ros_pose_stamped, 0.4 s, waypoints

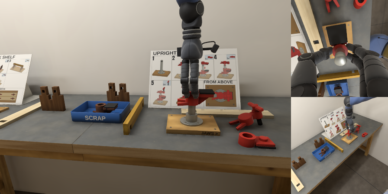R 883 -155 138, 0 -5 -100, -100 -8 1, 34, tips 0 -29 176, 15 27 178, -15 27 177. Base. Camera 241 -303 311, 85 45 -29, 46 -89 -3
pose: {position: {x: 0.8832, y: -0.1548, z: 0.1384}, orientation: {x: 0.736, y: -0.677, z: 0.016, w: 0.020}}
gripper: {position: 0.0338}
thumb: {thumb_x: 0.0000, thumb_y: -0.0289, thumb_z: 0.1758}
index: {index_x: 0.0152, index_y: 0.0274, index_z: 0.1782}
middle: {middle_x: -0.0152, middle_y: 0.0273, middle_z: 0.1773}
base: {forward: 0.0000, left: 0.0000, turn_left: 0.000}

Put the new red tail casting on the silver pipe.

pose: {position: {x: 0.8836, y: -0.1550, z: 0.1009}, orientation: {x: 0.736, y: -0.677, z: 0.017, w: 0.018}}
gripper: {position: 0.0190}
thumb: {thumb_x: 0.0000, thumb_y: -0.0013, thumb_z: 0.1641}
index: {index_x: 0.0152, index_y: 0.0024, index_z: 0.1682}
middle: {middle_x: -0.0152, middle_y: 0.0043, middle_z: 0.1703}
